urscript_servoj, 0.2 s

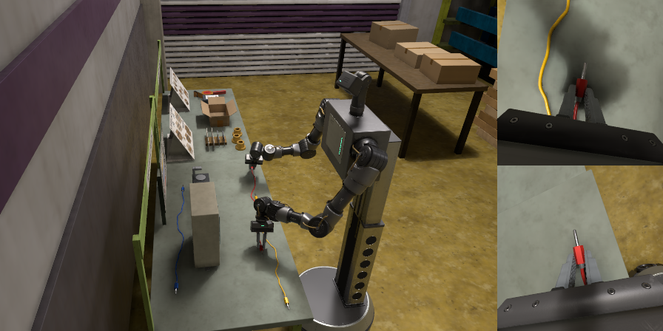R joints 3 26 0 89 20 -90 76, 432 -555 32, 3 -44 -90, -99 10 -8, 17. L joints 26 5 -46 78 -7 -106 132, 504 156 28, 9 43 -90, 99 -8 6, 17. Torso joints 940. Base. Camera 826 1585 1429, -14 -83 -54, -99 16 2
servoj([0.0524, 0.4509, -0.0038, 1.5509, 0.3469, -1.5650, 1.3302]) # right
rq_move(216) # right
servoj([0.4467, 0.0934, -0.7956, 1.3592, -0.1144, -1.8442, 2.3036]) # left
rq_move(216) # left
set_torso([0.940])
set_base([0.000, 0.000, 0.0000])

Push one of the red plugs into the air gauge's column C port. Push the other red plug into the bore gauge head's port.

servoj([-0.0180, 0.4490, -0.0176, 1.7614, 0.3653, -1.5268, 1.3269]) # right
rq_move(234) # right
servoj([0.4637, 0.1612, -0.9002, 1.5339, -0.1064, -1.8428, 2.3779]) # left
rq_move(235) # left
set_base([0.000, 0.000, 0.0004])
